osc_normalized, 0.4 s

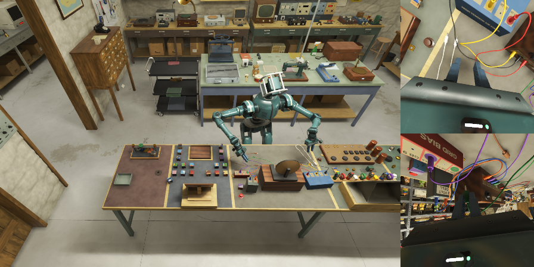R 488 -374 956, 67 40 -62, -61 77 -17, 11. L 555 225 983, 31 3 -95, 11 -99 0, 31. Base. Camera 1552 -1057 2500, -69 16 -71, 25 97 -2

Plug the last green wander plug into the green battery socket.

[0.306, -0.059, -0.215, 0.222, 0.036, -0.269, 1.00, 0.000, 0.000, 0.000, 0.000, 0.000, 0.000, 0.43, 0.000, 0.000, 0.000]
